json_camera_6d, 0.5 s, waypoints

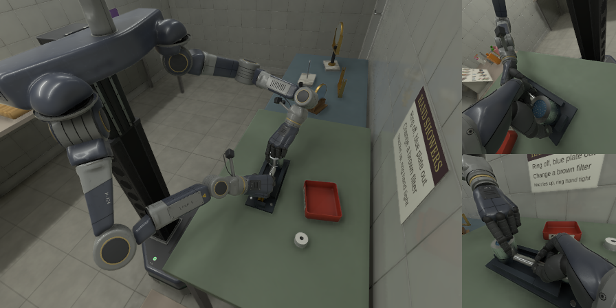R 134 93 853, 36 4 93, 93 2 -36, 0, tips 16 38 123, 16 58 125, 6 44 67, -10 41 60, -21 40 54. L 176 4 897, 7 72 69, 77 -48 43, 47, tips 14 -4 124, 15 -89 126, 7 -43 74, -10 -40 66, -22 -39 59. Base. Camera 702, -6 -72 -69
{"right": {"position": [0.134, 0.093, 0.853], "rotation": [0.031, -0.999, 0.029, 0.932, 0.018, -0.363], "gripper": 0.000, "thumb": [0.016, 0.038, 0.123], "index": [0.016, 0.058, 0.125], "middle": [0.006, 0.044, 0.067], "ring": [-0.010, 0.041, 0.060], "little": [-0.021, 0.040, 0.054]}, "left": {"position": [0.176, 0.004, 0.897], "rotation": [-0.638, -0.504, 0.582, 0.767, -0.480, 0.425], "gripper": 0.047, "thumb": [0.014, -0.004, 0.124], "index": [0.015, -0.089, 0.126], "middle": [0.007, -0.043, 0.074], "ring": [-0.010, -0.040, 0.066], "little": [-0.022, -0.039, 0.059]}, "base": [0.000, 0.000, 0.000]}

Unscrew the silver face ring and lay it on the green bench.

{"right": {"position": [0.133, 0.095, 0.855], "rotation": [0.035, -0.999, 0.030, 0.933, 0.022, -0.358], "gripper": 0.000, "thumb": [0.015, 0.042, 0.122], "index": [0.017, 0.050, 0.123], "middle": [0.006, 0.044, 0.066], "ring": [-0.010, 0.041, 0.060], "little": [-0.021, 0.040, 0.053]}, "left": {"position": [0.175, 0.004, 0.896], "rotation": [0.237, -0.683, 0.691, 0.969, 0.115, -0.219], "gripper": 0.042, "thumb": [0.015, -0.006, 0.124], "index": [0.015, -0.088, 0.126], "middle": [0.007, -0.044, 0.073], "ring": [-0.010, -0.040, 0.066], "little": [-0.021, -0.040, 0.058]}, "base": [0.000, 0.000, 0.000]}
